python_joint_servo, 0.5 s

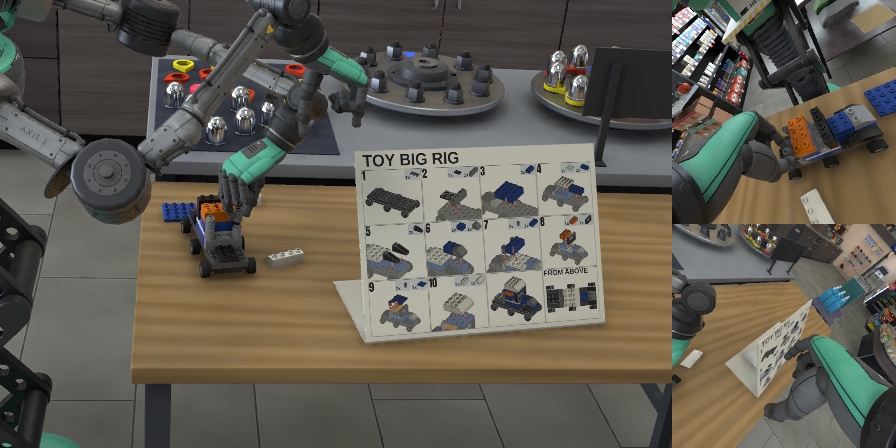R joints 65 27 -32 93 49 -94 12, 581 -132 344, 0 1 -100, 91 41 1, 50, tips 15 2 124, 15 92 125, 6 43 74, -10 40 66, -21 39 60. L joints 75 14 -83 54 106 -100 -120, 467 55 102, 0 0 -100, 94 34 0, 2, tips 15 -36 124, 15 -62 126, 7 -45 64, -10 -42 57, -22 -42 52. Torso joints 306. Base. Camera 350 -1650 969, 15 88 -46, 99 -12 8
right.servo_j([1.128, 0.466, -0.555, 1.615, 0.848, -1.637, 0.213])
right.gripper.move(0.050)
right.move_thumb(0.015, 0.002, 0.124)
right.move_index(0.015, 0.092, 0.125)
right.move_middle(0.006, 0.043, 0.074)
right.move_ring(-0.010, 0.040, 0.066)
right.move_little(-0.021, 0.039, 0.060)
left.servo_j([1.309, 0.238, -1.455, 0.934, 1.848, -1.747, -2.093])
left.gripper.move(0.002)
left.move_thumb(0.015, -0.036, 0.124)
left.move_index(0.015, -0.062, 0.126)
left.move_middle(0.007, -0.045, 0.064)
left.move_ring(-0.010, -0.042, 0.057)
left.move_little(-0.022, -0.042, 0.052)
torso.move(0.306)
base.move(0.000, 0.000, 0.000)

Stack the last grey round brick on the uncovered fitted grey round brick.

right.gripper.move(0.051)
right.move_thumb(0.015, 0.003, 0.124)
right.move_ring(-0.010, 0.040, 0.065)
left.servo_j([1.323, 0.235, -1.489, 0.922, 1.873, -1.731, -2.106])
left.gripper.move(0.000)
left.move_thumb(0.016, -0.044, 0.122)
left.move_index(0.017, -0.053, 0.123)
left.move_ring(-0.010, -0.041, 0.057)
left.move_little(-0.021, -0.041, 0.052)
